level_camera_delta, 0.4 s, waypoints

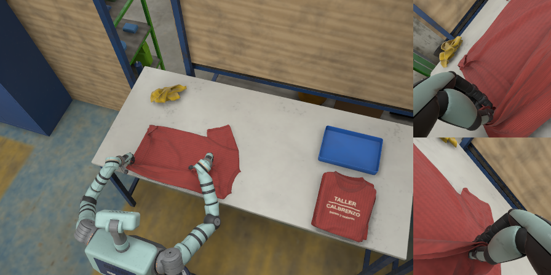R -163 1941 978, 5 99 11, 31 -12 94, 0, tips 13 32 106, 18 42 105, 3 40 105. L -642 1994 1023, 3 100 6, -44 6 -89, 1, tips 15 -33 104, 18 -47 105, 4 -46 104. Base. Camera 2877, -8 86 51, 100 9 0

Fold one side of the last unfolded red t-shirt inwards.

R507551526496504501501t502521492i499487494m501495497 L500509505494498502499t500486495i499510496m500504498 B500500500
